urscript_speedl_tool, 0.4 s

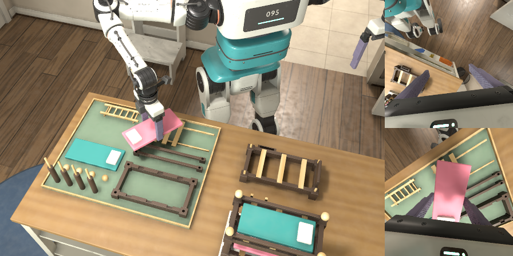R -148 1130 858, 0 100 0, 57 0 -82, 93. L 614 901 976, 0 100 0, 95 0 31, 128. Base. Camera 1235, 0 80 60, 100 0 0

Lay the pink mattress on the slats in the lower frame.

speedl(in_tool([0.095, 0.123, -0.018, 0.01, 0.00, -0.71]), a=5) # right
rq_move(94) # right
speedl(in_tool([0.000, 0.000, 0.000, 0.00, 0.00, 0.00]), a=5) # left
rq_move(0) # left
set_base([0.000, 0.000, 0.000])
